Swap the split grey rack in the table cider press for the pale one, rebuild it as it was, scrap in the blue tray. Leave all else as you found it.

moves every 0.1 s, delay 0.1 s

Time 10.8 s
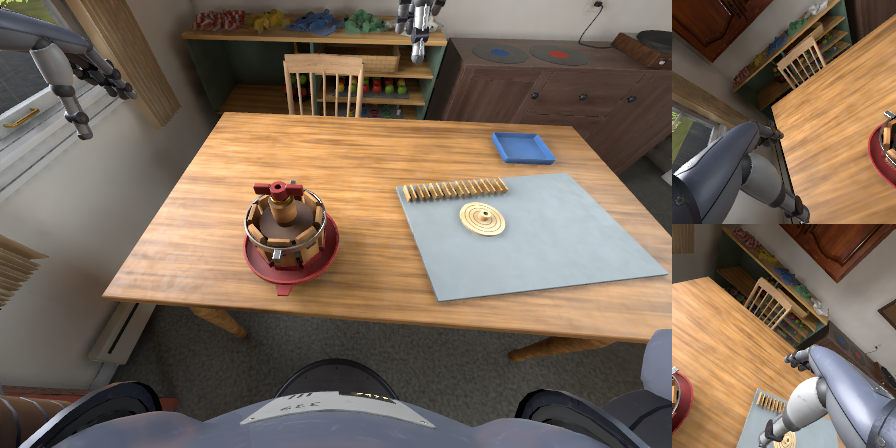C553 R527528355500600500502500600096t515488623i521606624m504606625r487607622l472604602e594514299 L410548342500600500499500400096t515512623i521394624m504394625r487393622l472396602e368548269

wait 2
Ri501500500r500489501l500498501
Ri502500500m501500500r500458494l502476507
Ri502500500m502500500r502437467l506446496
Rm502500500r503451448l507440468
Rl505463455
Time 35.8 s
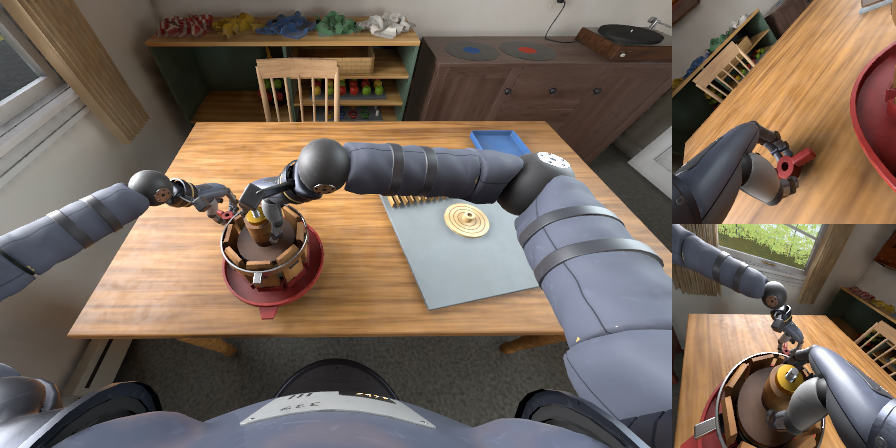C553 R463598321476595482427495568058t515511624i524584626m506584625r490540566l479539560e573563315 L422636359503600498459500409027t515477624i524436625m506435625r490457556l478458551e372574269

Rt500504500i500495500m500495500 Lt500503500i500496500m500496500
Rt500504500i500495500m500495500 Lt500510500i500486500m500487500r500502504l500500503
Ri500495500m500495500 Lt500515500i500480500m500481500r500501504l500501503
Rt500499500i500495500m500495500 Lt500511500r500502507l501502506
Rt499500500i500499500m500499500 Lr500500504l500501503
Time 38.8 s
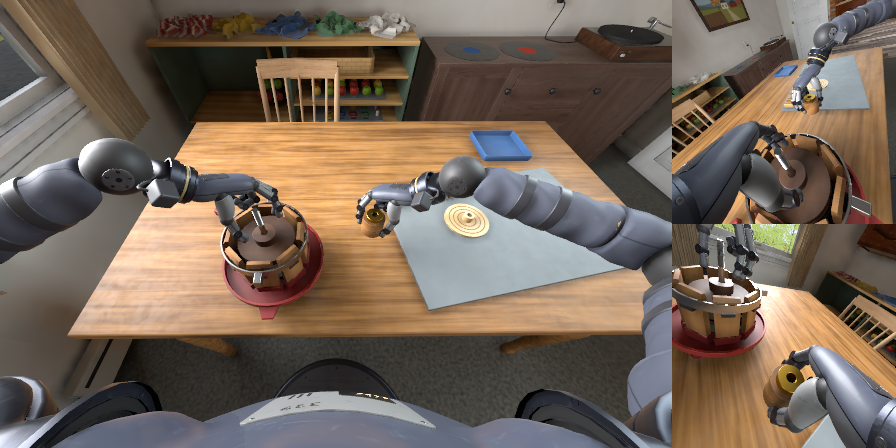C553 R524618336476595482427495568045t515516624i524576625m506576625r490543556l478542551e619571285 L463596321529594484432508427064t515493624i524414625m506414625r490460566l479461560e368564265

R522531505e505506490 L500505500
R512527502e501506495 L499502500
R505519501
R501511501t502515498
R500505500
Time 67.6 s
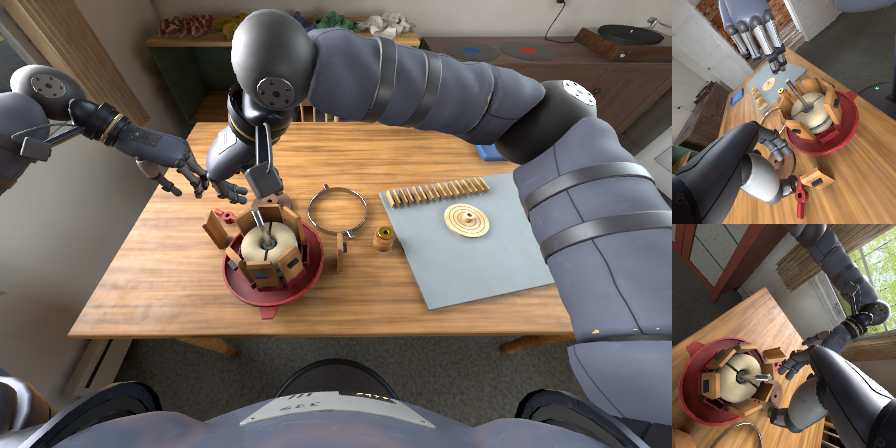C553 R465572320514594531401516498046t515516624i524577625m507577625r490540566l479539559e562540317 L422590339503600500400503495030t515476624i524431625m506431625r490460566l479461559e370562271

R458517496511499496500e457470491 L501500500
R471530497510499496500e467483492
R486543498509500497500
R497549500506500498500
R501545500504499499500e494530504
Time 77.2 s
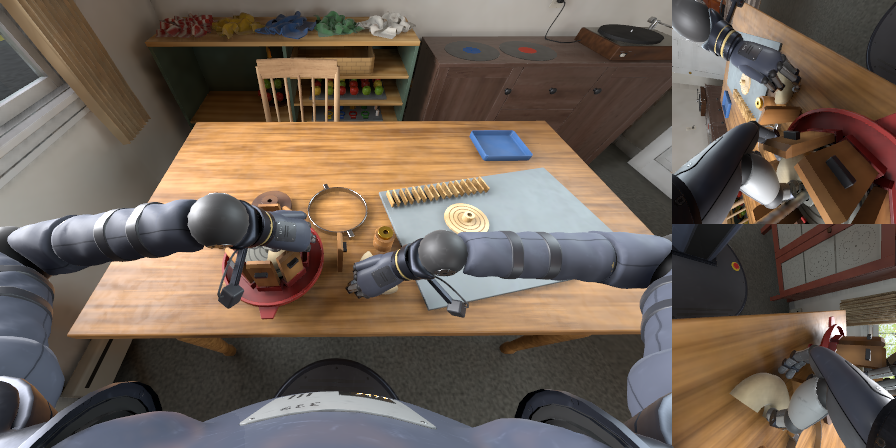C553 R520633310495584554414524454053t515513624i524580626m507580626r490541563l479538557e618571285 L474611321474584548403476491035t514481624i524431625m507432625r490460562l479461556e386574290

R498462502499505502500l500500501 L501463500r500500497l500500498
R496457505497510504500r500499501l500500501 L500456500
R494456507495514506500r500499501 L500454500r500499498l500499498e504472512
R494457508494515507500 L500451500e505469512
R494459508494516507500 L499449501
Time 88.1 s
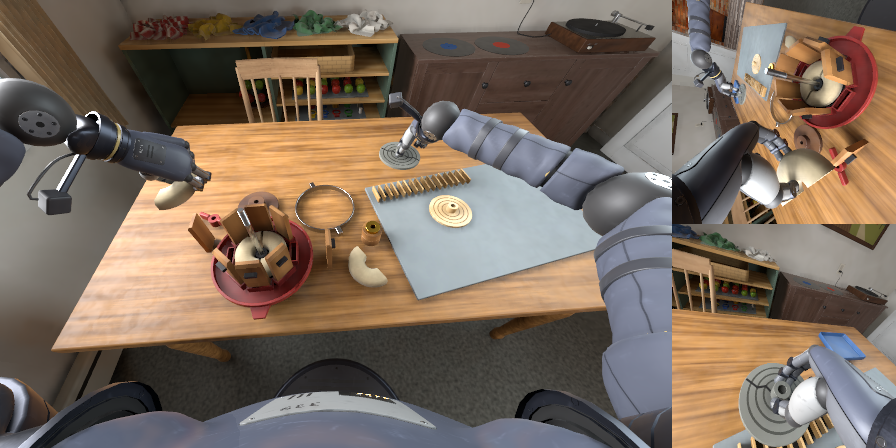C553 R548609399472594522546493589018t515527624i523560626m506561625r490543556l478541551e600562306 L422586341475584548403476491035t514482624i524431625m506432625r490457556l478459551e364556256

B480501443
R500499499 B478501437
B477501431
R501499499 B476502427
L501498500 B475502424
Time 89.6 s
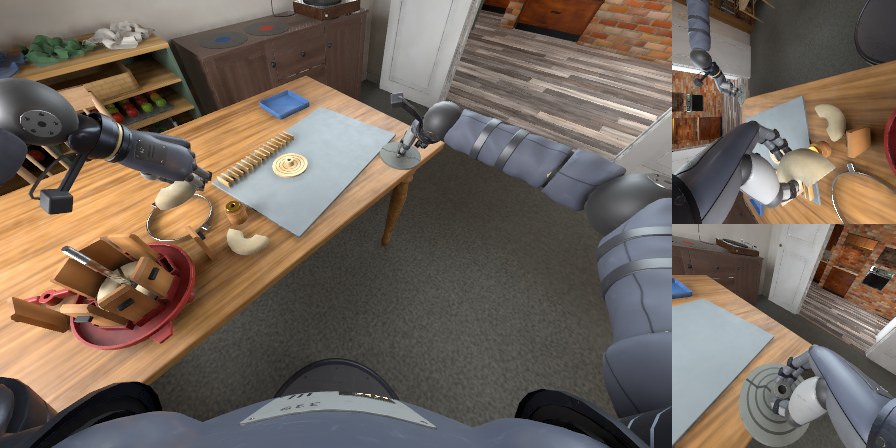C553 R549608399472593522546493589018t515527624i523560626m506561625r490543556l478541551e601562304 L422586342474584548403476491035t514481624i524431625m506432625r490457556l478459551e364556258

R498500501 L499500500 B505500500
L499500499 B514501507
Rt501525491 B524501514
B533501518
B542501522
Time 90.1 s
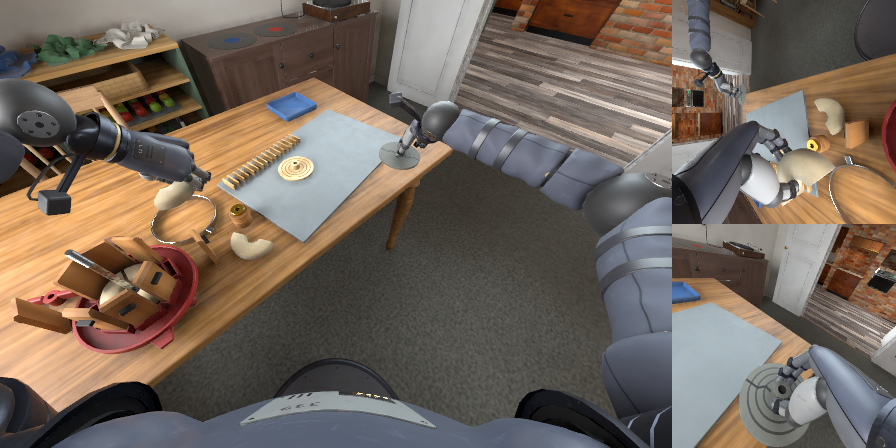C553 R548608399472593522545493589018t514527624i523559626m506561625r490543556l478541551e602562301 L422586342474584549403476491035t514481624i524431625m506432625r490457556l478459551e365556258

R500501502 B549501530
L499500501 B555501536
R498500501 B560502541
R498500500 B564502546
L499500500 B567503548
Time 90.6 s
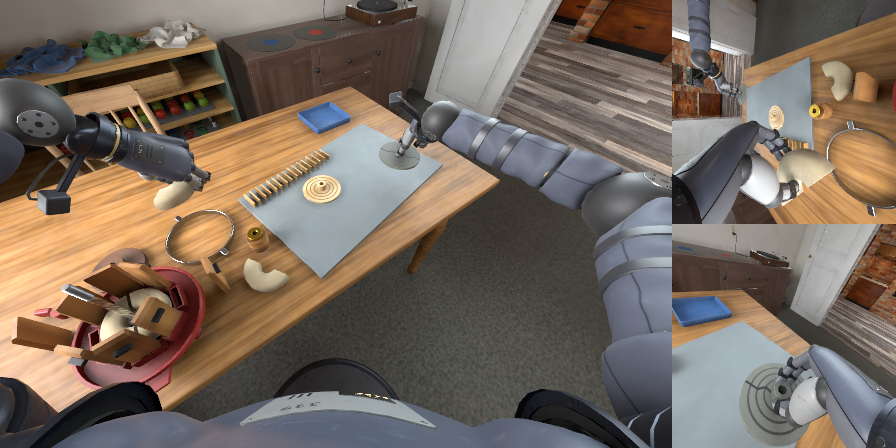C553 R548608399472594522545493589018t513527624i523559626m506561625r490543556l478541551e603562298 L422586341474584548403476491035t514481624i524431625m506432625r490457556l478459551e365556257

Rt504525492 B568503548
B566502547
B564502545
B560502545
B555502542
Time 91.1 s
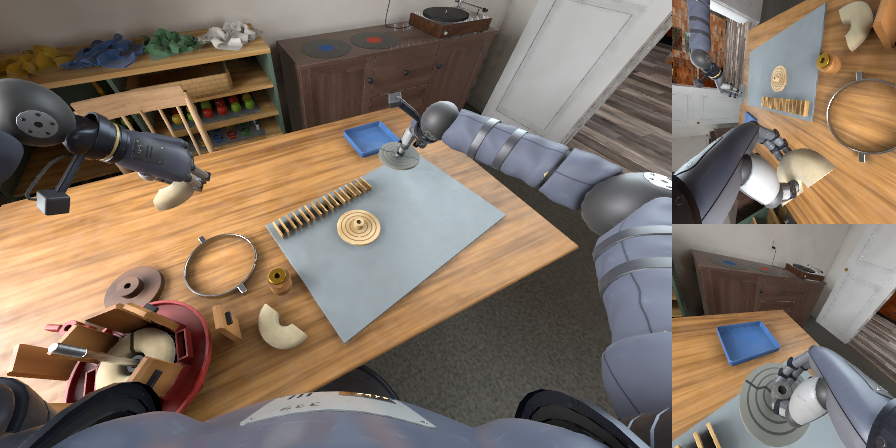C553 R548609399472594522546493589018t514527624i523559626m506561625r490543556l478541551e602562298 L422586341474584548403476491035t514481624i524431625m506432625r490457556l478459551e365556257

B549502536
B542501531
B533501524
R502498498 B524501518
L502498498 B515500511
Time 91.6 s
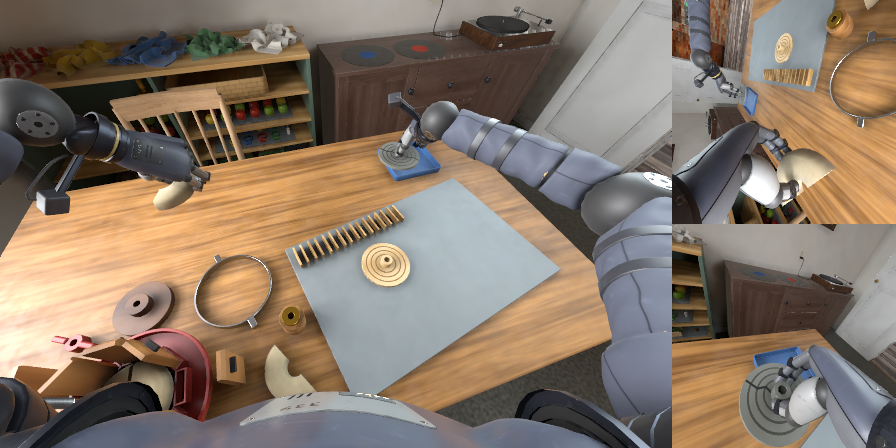C553 R548609399472594521545493589018t514527624i523559626m506561625r490543556l478541551e602562301 L422587341474584548403476491035t514481624i524431625m506432625r490457556l478459551e364555257

hold
hold
hold
hold
hold
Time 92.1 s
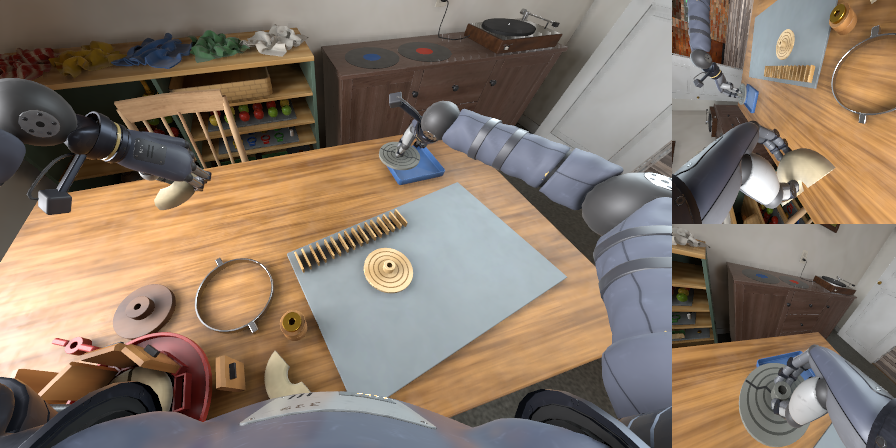C553 R548608399472594522546493589018t514527624i523559626m506561625r490543556l478541551e601562304 L422586342474584548403476491035t514481624i524431625m506432625r490457556l478459551e364556259

hold
hold
R501499499
hold
hold
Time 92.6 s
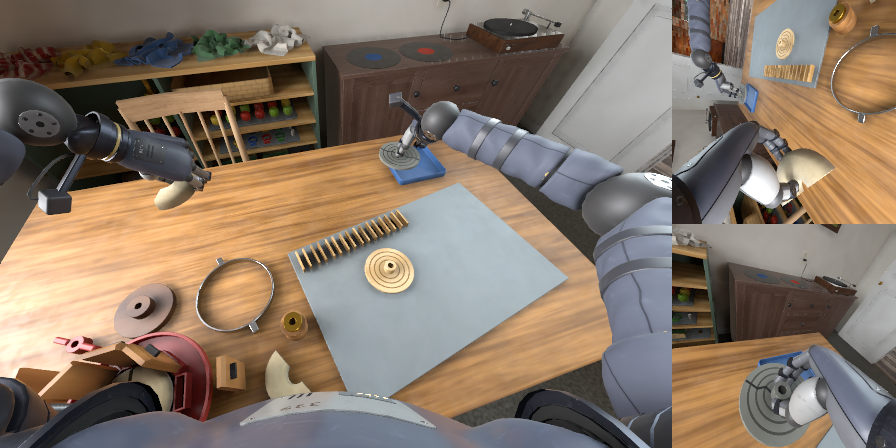C553 R548608399472594522546493589018t514527624i523559626m506561625r490543556l478541551e601562303 L422586341474584548403476491035t514481624i524431625m506432625r490457556l478459551e364556258

R503501503
R508503507500501500500
R515507514500502499500t505526491i498486494
R521510521499503499500
R526512527499504499500
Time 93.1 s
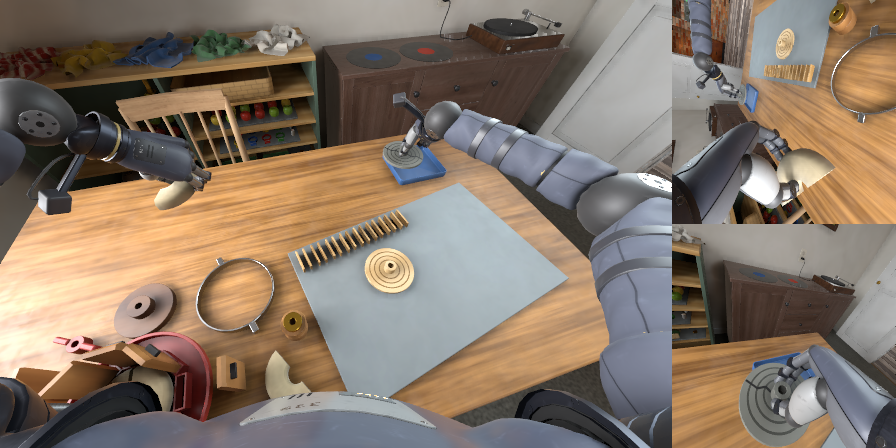C553 R553611404474594522547493588018t515527624i524559625m506561625r490543556l478541551e600563304 L422586341474584548403476491035t514481624i524431625m506432625r490457556l478459551e364556258

R529513529500504498500
R528516526500504498500
R523518522500504499500
R515519514 Lt502486498m500506498
R508519507500501499500
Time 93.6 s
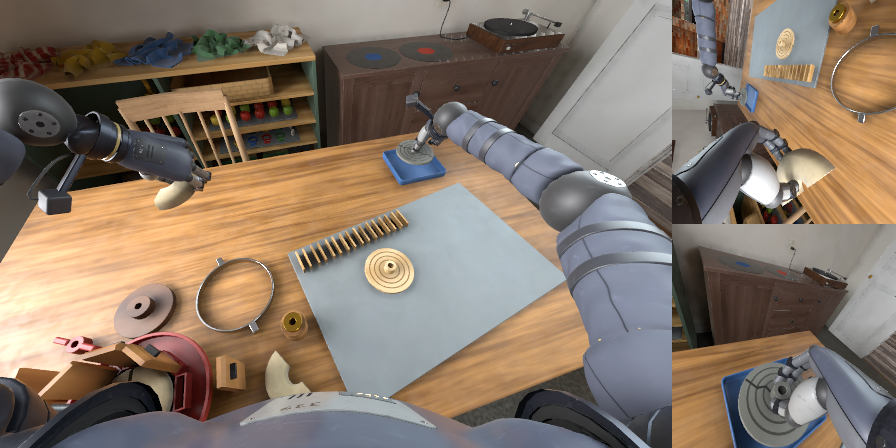C553 R567620417477595522553493584018t516527624i524559625m506561625r490543556l478541551e590566309 L422586341474584548403476491035t514481624i524431625m506432625r490457556l478459551e364556258

R503514503
R500509501
hold
hold
hold
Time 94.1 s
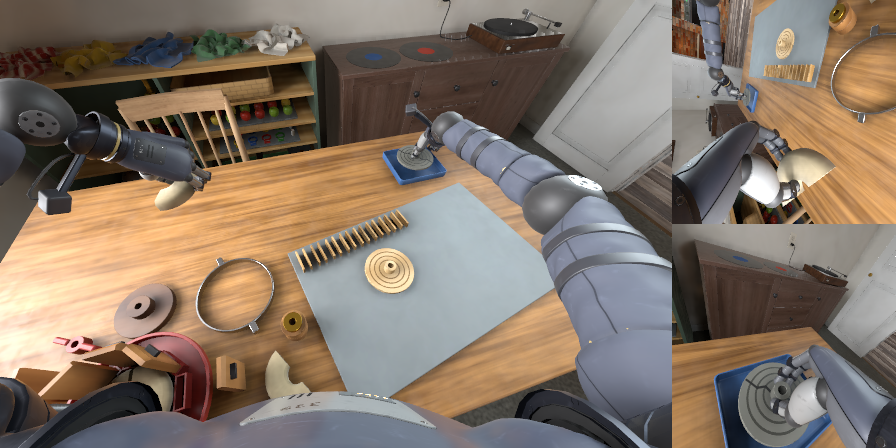C553 R568626419478595522553493584018t516527624i524558625m506561625r490543556l478541551e586569310 L422586341474584548403476491035t515482624i524431625m506432625r490457556l478459551e364556258

hold
R500506500
R500512500499501499500
R500516500498501499500
R500517501498500499500t502526491m500488495
R500514501
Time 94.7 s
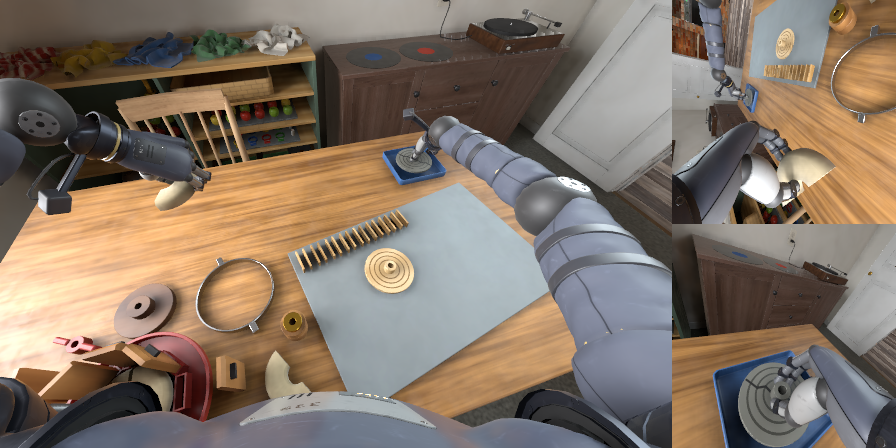C553 R568630419479595521554494584018t516527624i524558625m506561625r490543556l478541551e583571310 L422586341474584548403476491035t515482624i524431625m506432625r490457556l478459551e364556258

R500508500
R500503499
hold
hold
R500501500
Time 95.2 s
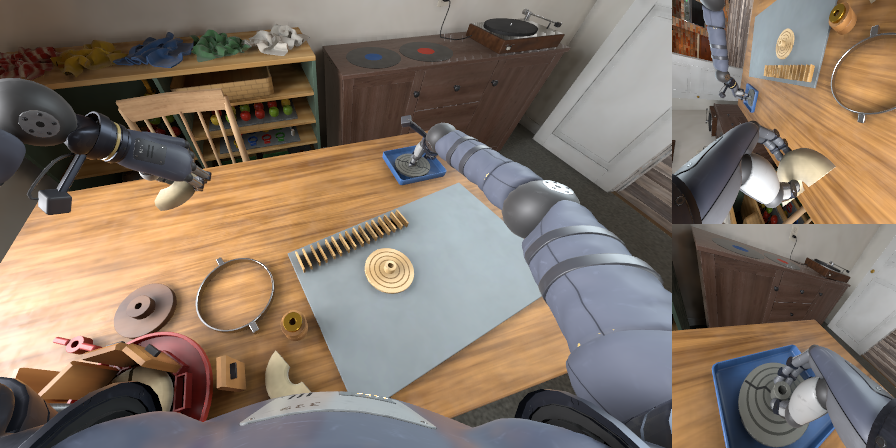C553 R568634419479596520554494584018t515527624i524558625m507561625r490543556l478541551e580573311 L422586341474584548403476491035t515482624i524431625m506432625r490457556l478459551e364556258

hold
hold
Rt503520494i497490496m499491496 Lt500486498
R501500500t501507499i499497499m500497499
R501499500t500499500i500501500m500501500
R500498500t500498500i501502500m500502500
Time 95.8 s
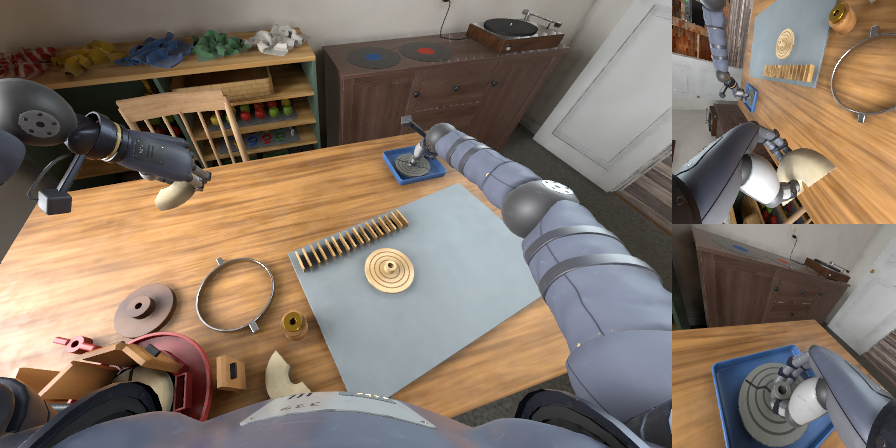C553 R568634419479596520554494584019t515526624i524559625m506561625r490543556l478541551e580573311 L422586341474584548403476491035t514482625i524431625m506432625r490457556l478459551e364556258

R500494500t500497500i500503500m500503500
R500488500t500496500i500504500m500504500e506491501
R498477495500498500500t500490500i500514500m500512500r500498504l500500503
R496469488500495500500t500494500r500499504l500499503
R493476476500490500500t500498500r500498507l501498506
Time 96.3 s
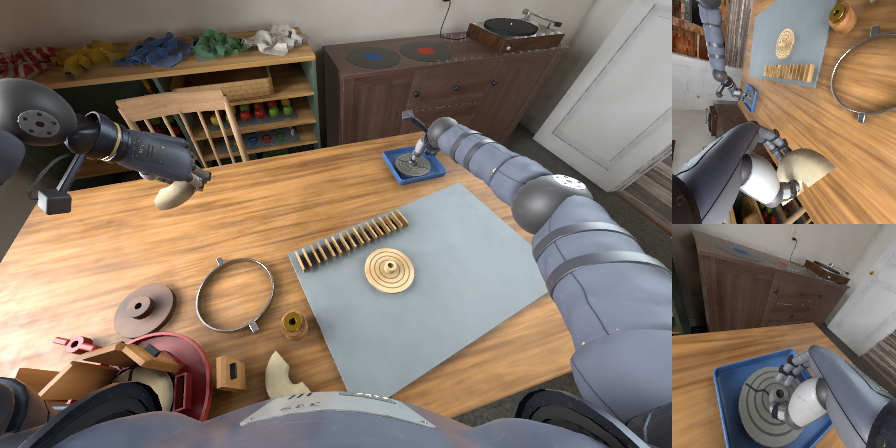C553 R568629418479596520553494585033t515520624i524566625m507568626r490542557l478541552e584569310 L422586341474584548403476491035t514482625i524431625m506432625r490457556l478459551e364556258

R490488465500485501500i499503500r500500504
R488495459499483501500r500500503l500500503
R487497458499482501500r500500502l500500502e536496476
R486498459500481501500e531496477
R486498461500481502500r500500502e526496479
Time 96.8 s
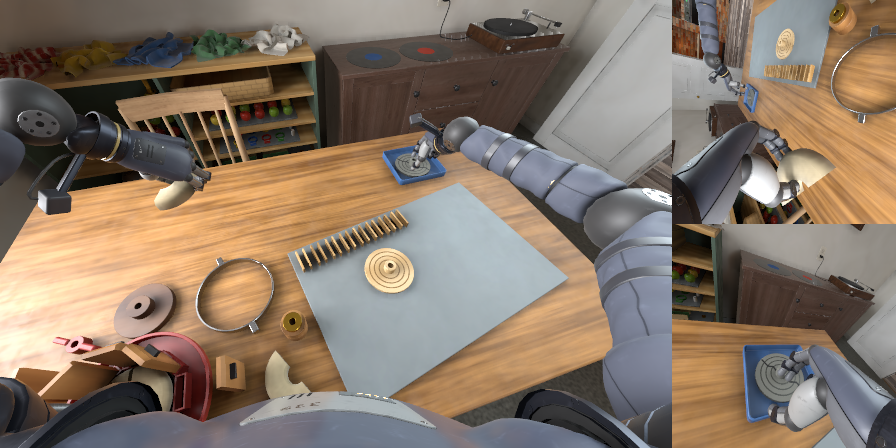C553 R562621400474596513529495596043t515518624i523575625m507576626r490541564l478540558e606567299 L422586341474584548403476491035t514482625i524431625m506432625r490457556l478459551e364556258

R487498461499481502500r500499501l500500501
R487497461499481501500r500499501
R487497462500482501500
R487498462500482501500
R487498462499481501500
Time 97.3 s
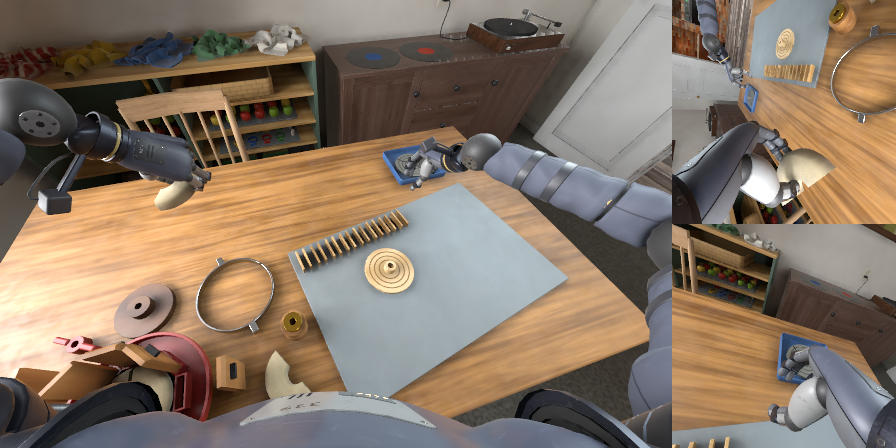C553 R554620378470595504495494600043t515518624i523575625m507576626r490540566l478539559e618565288 L422586341474584548403476491035t514482625i524431625m506432625r490457556l478459551e364556258

R487498462499481502500
R487498463500482502500
R487498463500482501500e510494487
R487497462499482501500
R487497462499482501500
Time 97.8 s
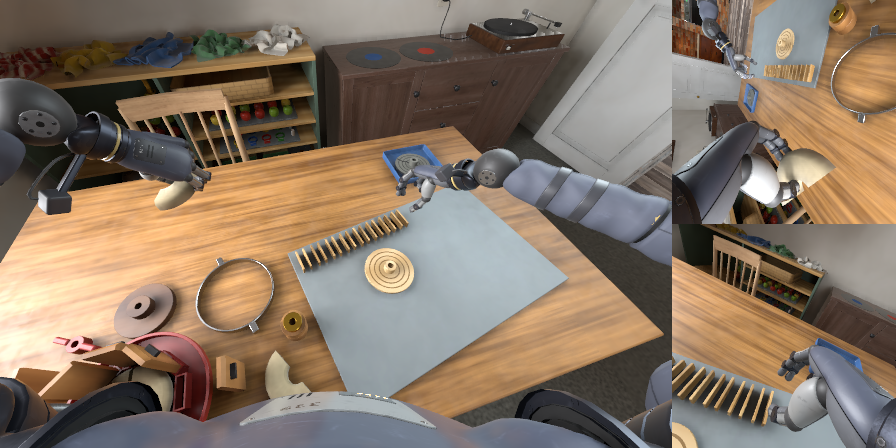C553 R547619357469595493461494592043t515518624i523575625m507576626r490540566l478539560e625563279 L422586341474584548403476491035t514482625i524431625m506432625r490457556l478459551e364556258

R486498461500482501500
R486498461500482501500
R486497460499482501500
R486497460499482501500
R487498462500483501500
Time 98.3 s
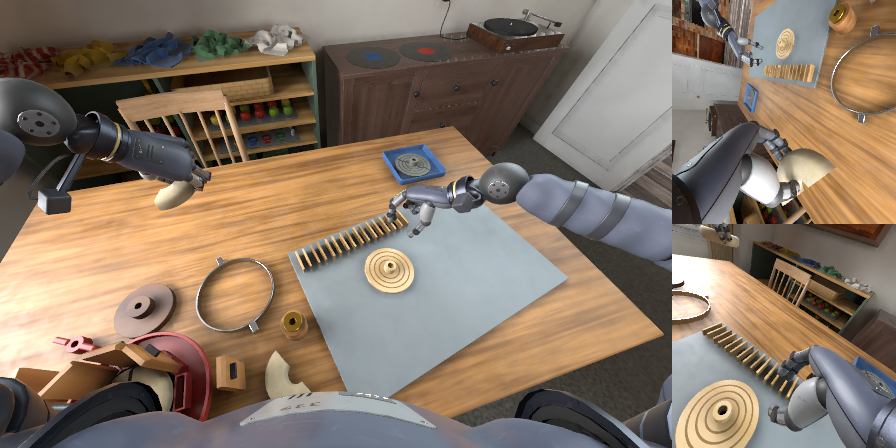C553 R540617334472594482433494574043t515518624i523575625m507576626r490540566l478539560e629563273 L422586341474584548403476491035t514482625i524431625m506432625r490457556l478459551e364556258

R488501464500484501500
R490509473499488501500 Lt500486497i499506499
R494517483499493501500e499503501
R497517492e498503502
R499511498500499500500
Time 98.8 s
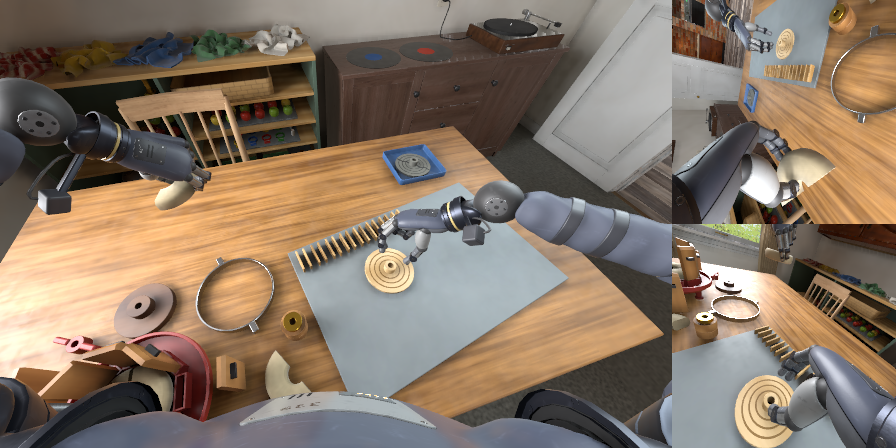C553 R534621318476594475417493555043t515518624i523575625m507576626r490540566l478539560e629564271 L422586341474584548403476491035t514481624i524430626m506432625r490457556l478459551e364556258

hold
hold
hold
hold
R500505501
R500511502
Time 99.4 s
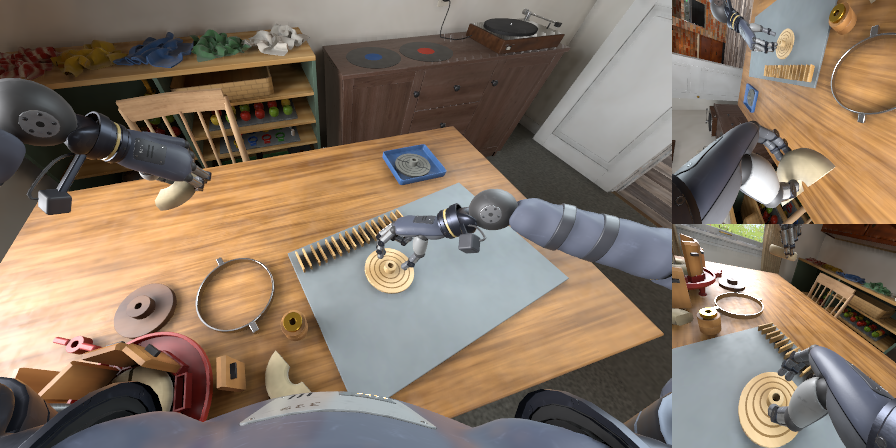C553 R534624317476594475416493554043t515518624i523575625m507576626r490540566l478539560e629565271 L422586341474584548403476491035t514481624i524430626m506432625r490457556l478459551e364556258

R500516501
R500519500
R500515500
R500510500
hold
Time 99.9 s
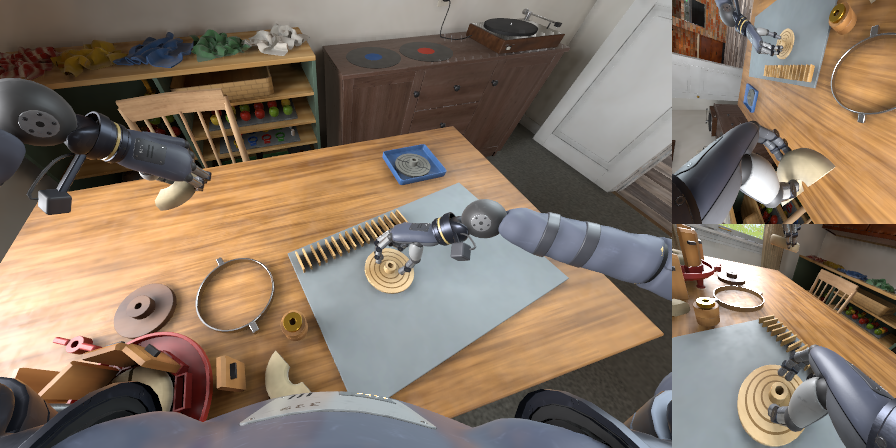C553 R534631318476594475416493554043t515518624i523575625m507576626r490540566l478539560e628568272 L422586341474584548403476491035t514481624i524430626m506432625r490457556l478459551e364556258

hold
hold
Rt500505500i500495500m500494500
hold
Rt500505500i500495500m500494500
Rt500504500i500495500m500494500
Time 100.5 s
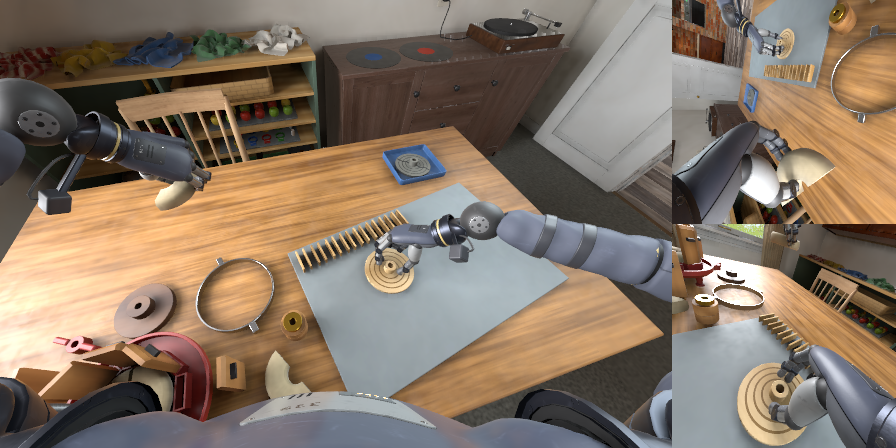C553 R534633318476594475416493554035t515521624i523572625m507571626r490540566l478539560e628569272 L422586341474584548403476491035t514481624i524430626m506432625r490457556l478459551e364556258

Rt500504500i500495500m500494500
Rt500504500i500495500m500494500
Rt500505500i500495500m500494500
Rt500501500i500495500m500497500
Rt500505498i500498499m500497498
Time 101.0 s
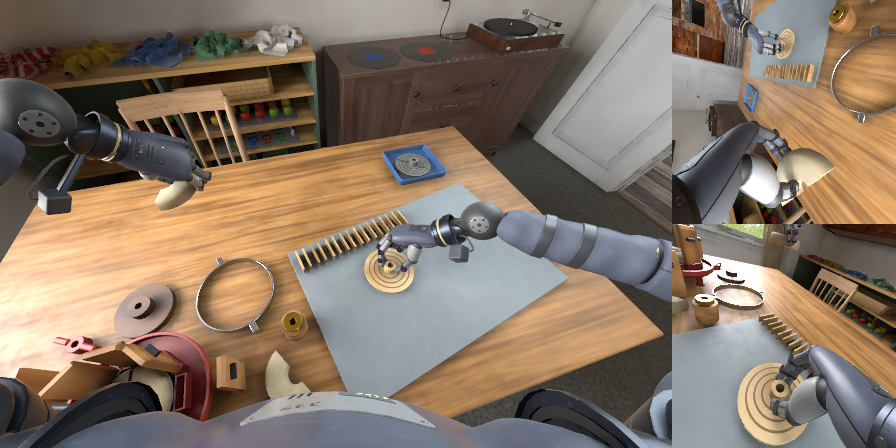C553 R534632318476594475416493554023t515526625i524565626m507563626r490540566l478539560e628569272 L422586341474584548403476491035t514481624i524430626m506432625r490457556l478459551e364556258

Rt501516496i499494498m499493497r500501498l501500498
Rt502524492i499491496m499490495r500500497
Rt502519495i499493498m499491497r500500497l501500497
R500497499i499492498m500490496r500500497
R500491499t501518495r500500497l500500498
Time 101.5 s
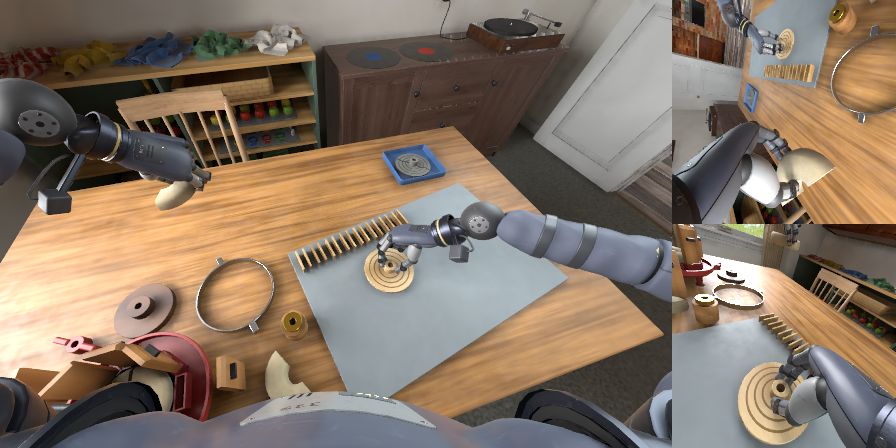C553 R534632318476594475416493554020t515528624i524563625m506563626r490540563l479540557e628569272 L422586341474584548403476491035t514481624i524430626m506432625r490457556l478459551e364556258

R497480500500501500500r500500497l500500498
R490468501500504500500
R480461501500508500500t501519494i498491497r500500497l500501498
R470461500500513500500t502522493i498490497m499488495l500501498
R464462500500515500500t502524492i498489496m499487494r500501498l500501498
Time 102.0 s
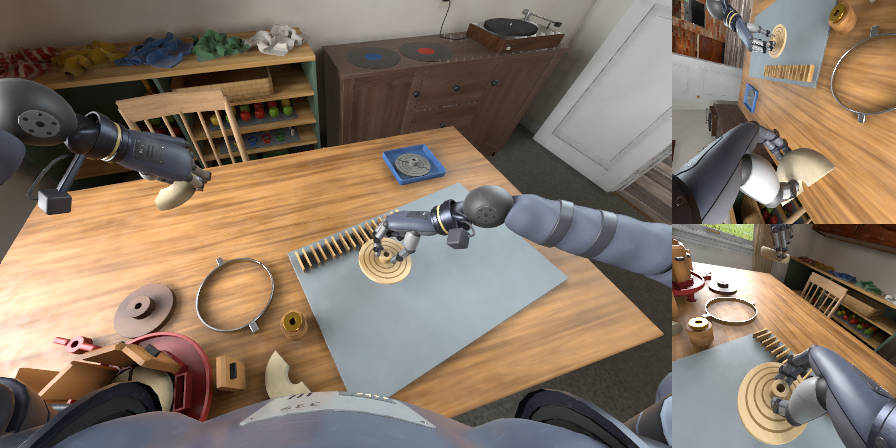C553 R527618318474594477421493561020t515528624i524563625m506563626r491540559l479540554e628565274 L422586341474584548403476491035t514481624i524430626m506432625r490457556l478459551e364556258

R462462500499516500500t502525491i498488496l500501498e483491529
R462462500499517500500m500487494r499501499
R462463501500517501500r499501499
R463464501500517501500
R465466500500516500500
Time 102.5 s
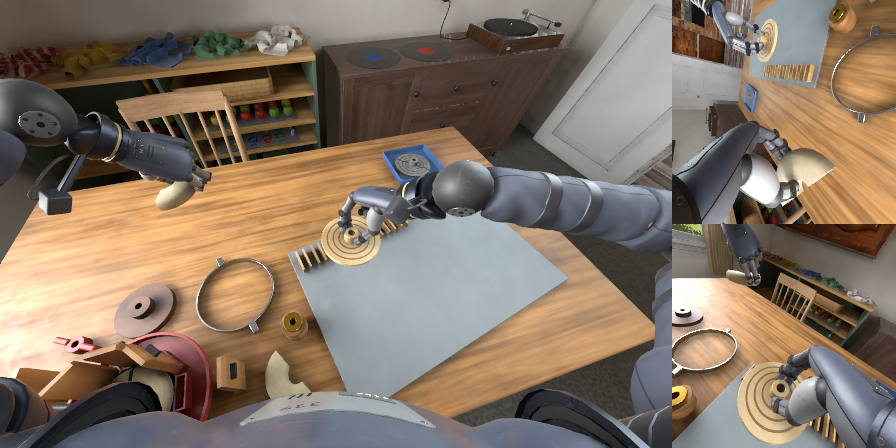C553 R506597319468594486443493582019t515528624i524563625m506562625r490541557l478541551e618561290 L422586341474584548403476491035t514481624i524430626m506432625r490457556l478459551e364556258

R469470500500514500500r500502499
R475475500500511500500
R482482499499508500500
R489488499500505501500e484488510
R494494500e491494505
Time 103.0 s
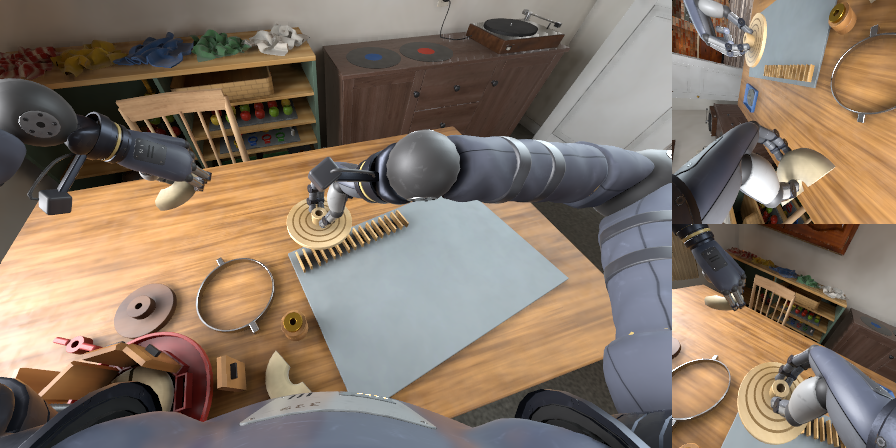C553 R492584319466594493462493592019t515528624i524563625m506562625r490543556l478541551e599555306 L422586341474584548403476491035t514481624i524430626m506432625r490457556l478459551e364556258

R498498500500501500500e497498502 Le500502500
hold
hold
R501501499
hold
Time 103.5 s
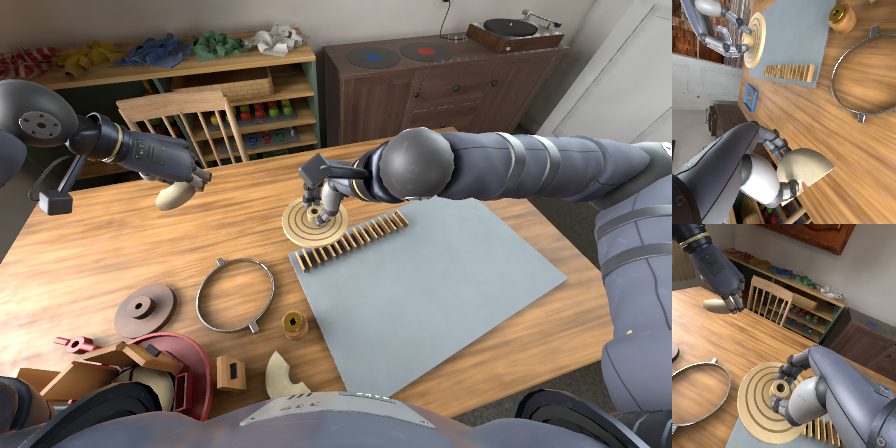C553 R491583319466594494464493593019t515528624i524563625m506562625r490543556l478541551e597553307 L422587341474584548403476491035t514481624i524430626m506432625r490457556l478459551e364556258

hold
B495500496
B486500490
B476500481
B467501472
R502498497 B458502464
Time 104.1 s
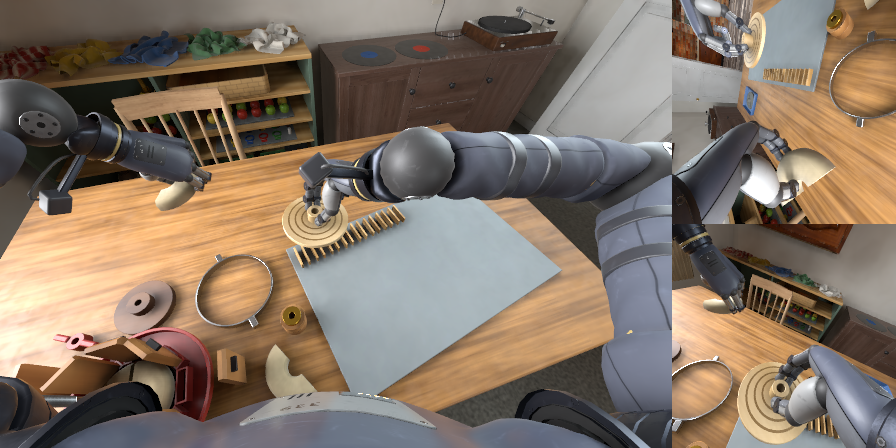C553 R491583319466594493464493593019t515528624i524563625m506562625r490543556l478541551e597553306 L422587341474584548403476491035t514481624i524430626m506432625r490457556l478459551e365556257

L502498499 B451502460
B445502458
B440503454
B435503451
L501499499 B433503450
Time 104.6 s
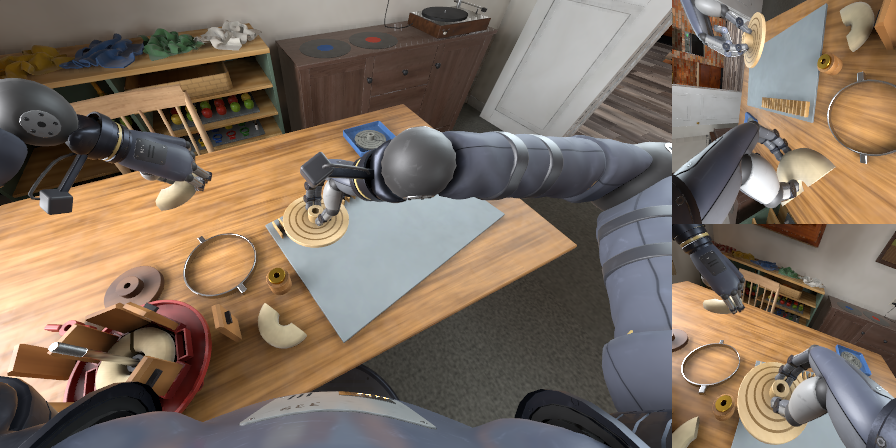C553 R492583319466594494464493593019t515528624i524563625m506562625r490543556l478541551e597553306 L422587341474584548403476491035t514481624i524430626m506432625r490457556l478459551e364556258

B433504449
B433504449
B435503453
B439503456
R499500500 B444503458
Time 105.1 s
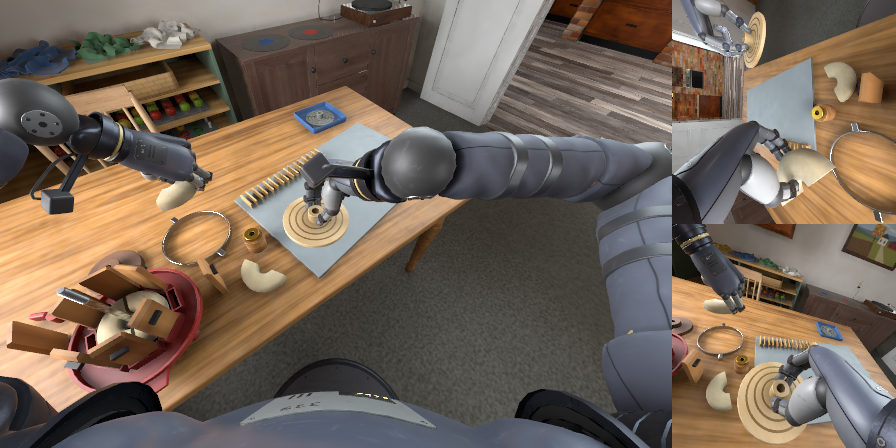C553 R492583319466594494464493593019t515528624i524563625m506562625r490543556l478541551e597553307 L422586342474584548403476491035t514481624i524430626m506432625r490457556l478459551e364556259

B450502463
B457502470
L499501501 B466502475
R499500501 B475501482
L499501501 B484501491
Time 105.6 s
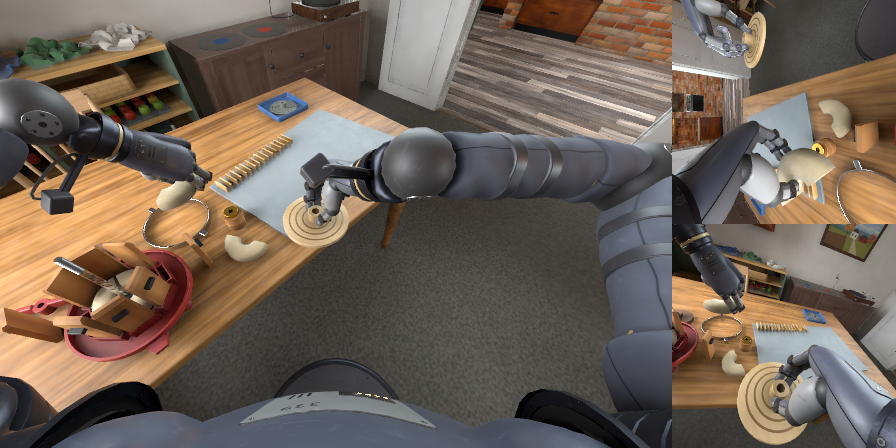C553 R492583319466594494464493593019t515528624i524563625m506562625r490543556l478541551e597553308 L422586342474584549403476491035t514481624i524430626m506432625r490457556l478459551e364556260

hold
L499500501 B502501505
B506501515
B509501526
R498500500 L499500499 B513501536
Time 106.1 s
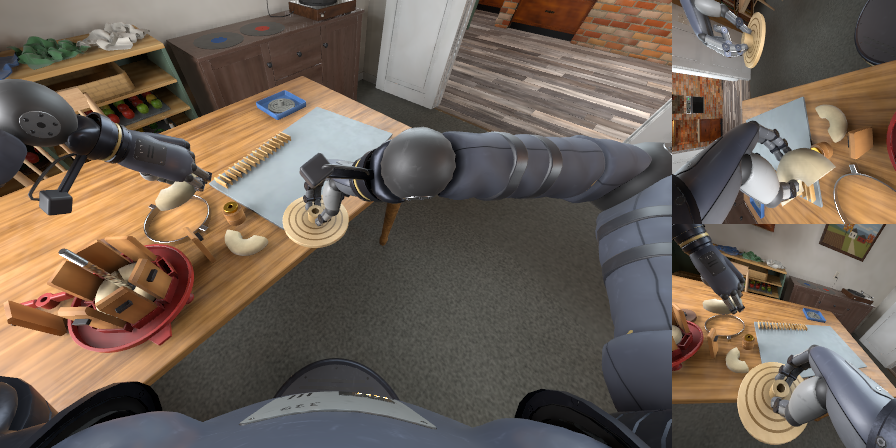C553 R492583319466594494464493593019t515528624i524563625m506562625r490543556l478541551e597553307 L422586341474584548403476491035t514481624i524430626m506432625r490457556l478459551e364556258

B516501546
L498500500 B518502554
B521502561
B523502566
B524502570
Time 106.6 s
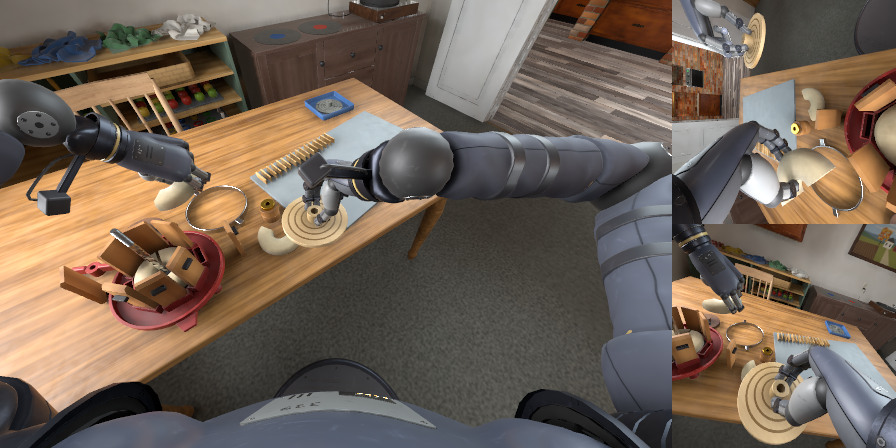C553 R491583319466594494464493593019t515528624i524563625m506562625r490543556l478541551e597553307 L422586341474584548403476491035t514481624i524430626m506432625r490457556l478459551e364556258

B524502574
R499499499 B525502575
B525502574
B524502571
B522502567
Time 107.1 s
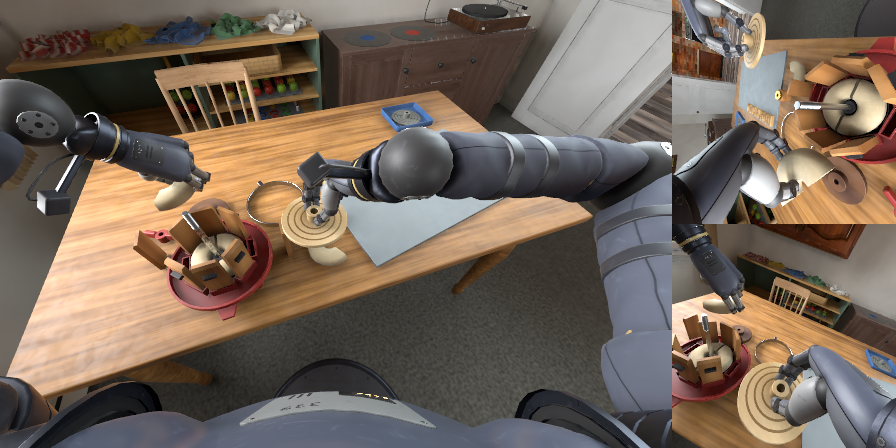C553 R491583319466594494464493593019t515528624i524563625m506562625r490543556l478541551e597553307 L422586341474584548403476491035t514481624i524430626m506432625r490457556l478459551e364556258

B520502562
B517502555
B515502546
L501499499 B512502536
R502500499 B508501526
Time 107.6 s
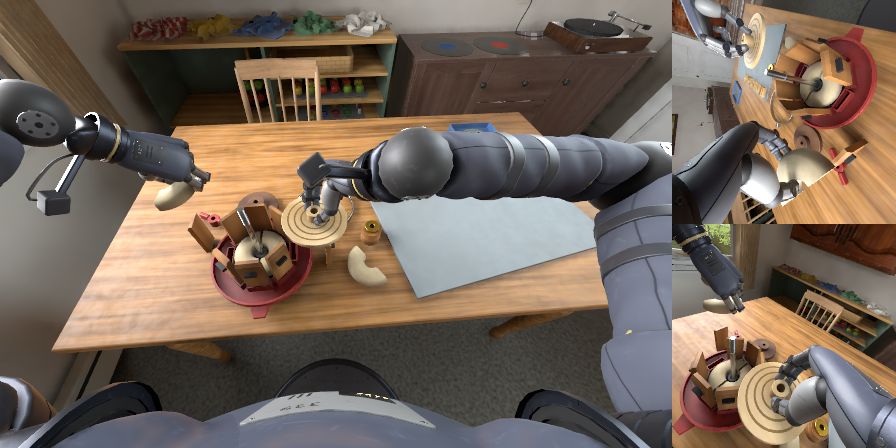C553 R491583319466594494464493593019t515528624i524563625m506562625r490543556l478541551e597553307 L422587341475584548403476491035t514481624i524430626m506432625r490457556l478459551e364556258

B504501515
R502499499 L502498499
hold
L501499500
hold
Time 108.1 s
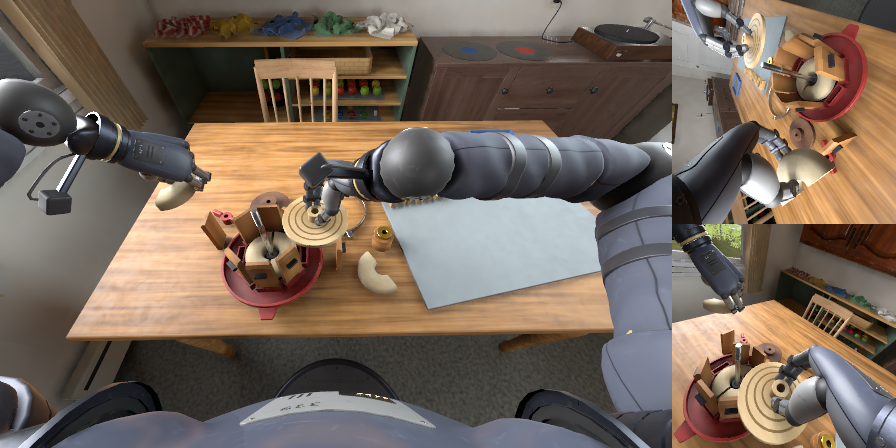C553 R491583319466594494464493593019t515528624i524563625m506562625r490543556l478541551e597553307 L422586341474584548403476491035t514481624i524430626m506432625r490457556l478459551e364556258

L500500500
hold
hold
hold
hold
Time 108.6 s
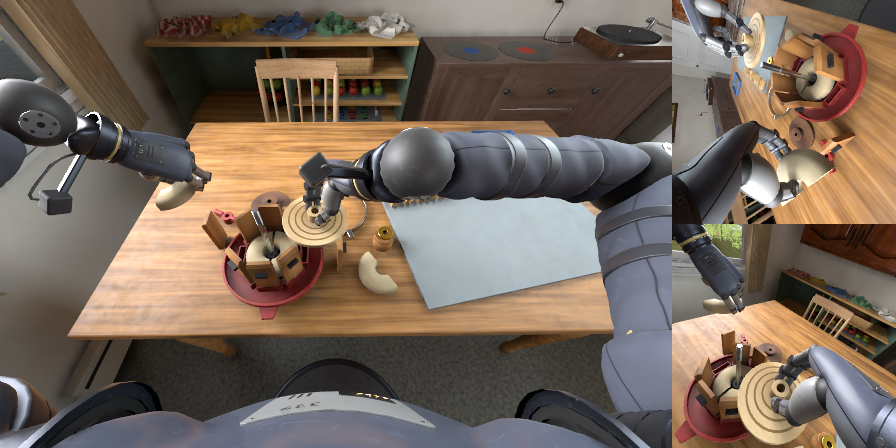C553 R491583319466594494464493593019t515528624i524563625m506562625r490543556l478541551e597553307 L422586341474584548403476491035t514481624i524430626m506432625r490457556l478459551e364556258

R497495500500502500500 B500500500
R493489500500505500500
R485482500500508499500
R476477500500512499500
R467477501500515498500
